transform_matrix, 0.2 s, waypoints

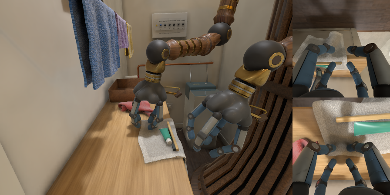R 561 98 885, 20 0 -98, 69 71 14, 49, tips 0 -35 179, 35 0 179, 0 34 179, -35 0 179. L 372 253 896, 43 0 -90, -64 71 -30, 57, tips 0 38 179, 38 0 179, 0 -38 179, -38 0 179. Base. Camera 534 632 1202, 3 -93 -36, -100 -2 -3
right matrix: -0.692 0.693 0.202 0.561 0.707 0.707 -0.002 0.098 -0.144 0.142 -0.979 0.885; gripper: 0.049; thumb: 0.000 -0.035 0.179; index: 0.035 0.000 0.179; middle: 0.000 0.034 0.179; ring: -0.035 0.000 0.179
left matrix: -0.637 -0.642 0.427 0.372 -0.709 0.706 0.004 0.253 -0.304 -0.300 -0.904 0.896; gripper: 0.057; thumb: 0.000 0.038 0.179; index: 0.038 0.000 0.179; middle: 0.000 -0.038 0.179; ring: -0.038 0.000 0.179
base: 0.000 0.000 0.000

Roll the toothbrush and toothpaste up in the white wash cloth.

right matrix: -0.692 0.692 0.206 0.561 0.707 0.708 -0.001 0.097 -0.147 0.145 -0.978 0.882; gripper: 0.053; thumb: 0.000 -0.039 0.179; index: 0.036 -0.001 0.179
left matrix: -0.645 -0.650 0.400 0.387 -0.708 0.706 0.006 0.252 -0.287 -0.280 -0.916 0.914; gripper: 0.056; thumb: 0.000 0.037 0.179; ring: -0.037 0.000 0.179
